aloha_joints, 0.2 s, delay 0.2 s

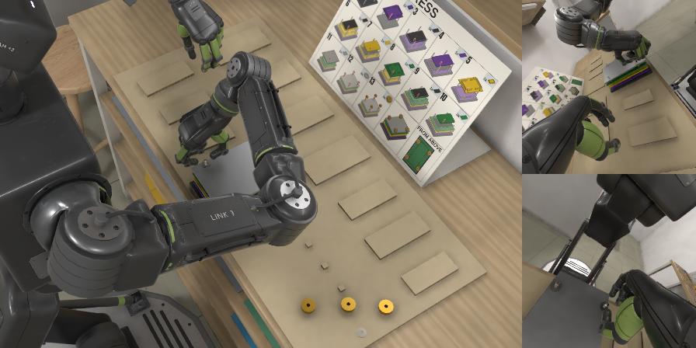R joints 65 5 -80 81 100 -97 -94, 329 55 85, 0 0 -100, -99 16 0, 12, tips 17 28 106, 17 66 108, 6 44 74, -10 41 66, -21 39 59. L joints 50 65 -54 101 102 -66 -51, 438 268 128, 0 -1 -100, -25 97 -1, 30, tips 15 -25 125, 24 -69 126, 6 -70 126, -10 -40 66, -21 -39 60. Torso joints 450. Base. Camera 3 -709 1191, 30 50 -81, 85 -52 0
[0.866, 1.142, -0.936, 1.760, 1.786, -1.154, -0.891, 0.31, 0.015, -0.025, 0.125, 0.024, -0.069, 0.126, 0.006, -0.070, 0.126, -0.010, -0.040, 0.066, -0.021, -0.039, 0.060, 1.127, 0.080, -1.392, 1.406, 1.752, -1.691, -1.648, 0.13, 0.017, 0.028, 0.106, 0.017, 0.066, 0.108, 0.006, 0.044, 0.074, -0.010, 0.041, 0.066, -0.021, 0.039, 0.059, 0.450, 0.000, 0.000, 0.000]

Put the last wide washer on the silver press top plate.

[0.867, 1.141, -0.936, 1.761, 1.784, -1.154, -0.888, 0.30, 0.015, -0.025, 0.124, 0.024, -0.069, 0.126, 0.006, -0.070, 0.126, -0.010, -0.040, 0.066, -0.021, -0.039, 0.060, 1.174, 0.240, -1.328, 1.561, 1.829, -1.712, -1.549, 0.13, 0.017, 0.028, 0.106, 0.017, 0.066, 0.108, 0.006, 0.044, 0.074, -0.010, 0.041, 0.066, -0.021, 0.039, 0.059, 0.450, 0.000, 0.000, 0.000]
